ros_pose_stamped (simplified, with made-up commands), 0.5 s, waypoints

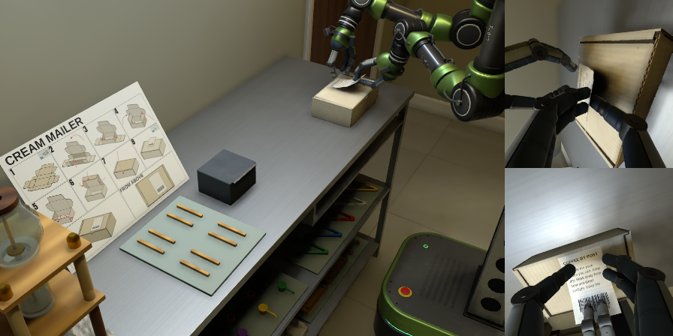R 551 -37 114, 0 0 -100, -28 -96 1, 36, tips 0 -27 146, 12 26 147, -12 26 147. L 474 -21 111, 80 -4 -60, -60 3 -80, 0, tips 0 8 146, 12 -5 146, -12 -6 145. Base. Camera -14 1488 891, 41 -69 -59, -86 -51 0
right_pose: {position: {x: 0.5507, y: -0.0368, z: 0.1139}, orientation: {x: 0.990, y: -0.142, z: -0.002, w: 0.002}}
right_gripper: {position: 0.0364}
right_thumb: {thumb_x: 0.0000, thumb_y: -0.0271, thumb_z: 0.1455}
right_index: {index_x: 0.0115, index_y: 0.0265, index_z: 0.1470}
right_middle: {middle_x: -0.0115, middle_y: 0.0263, middle_z: 0.1469}
left_pose: {position: {x: 0.4744, y: -0.0208, z: 0.1115}, orientation: {x: -0.616, y: 0.648, z: -0.323, w: 0.310}}
left_gripper: {position: 0.0000}
left_thumb: {thumb_x: 0.0000, thumb_y: 0.0077, thumb_z: 0.1456}
left_index: {index_x: 0.0115, index_y: -0.0053, index_z: 0.1461}
left_middle: {middle_x: -0.0115, middle_y: -0.0064, middle_z: 0.1452}
base: {forward: 0.0000, left: 0.0000, turn_left: 0.000}

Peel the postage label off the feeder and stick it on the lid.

right_pose: {position: {x: 0.5519, y: -0.0344, z: 0.1136}, orientation: {x: 0.990, y: -0.143, z: 0.004, w: 0.000}}
right_gripper: {position: 0.0360}
right_thumb: {thumb_x: 0.0000, thumb_y: -0.0274, thumb_z: 0.1459}
right_index: {index_x: 0.0115, index_y: 0.0267, index_z: 0.1469}
right_middle: {middle_x: -0.0115, middle_y: 0.0262, middle_z: 0.1472}
left_pose: {position: {x: 0.4744, y: -0.0210, z: 0.1117}, orientation: {x: -0.616, y: 0.648, z: -0.323, w: 0.310}}
left_thumb: {thumb_x: 0.0000, thumb_y: 0.0020, thumb_z: 0.1432}
left_index: {index_x: 0.0115, index_y: 0.0001, index_z: 0.1436}
left_middle: {middle_x: -0.0115, middle_y: -0.0012, middle_z: 0.1428}
base: {forward: 0.0000, left: -0.0006, turn_left: 0.000}
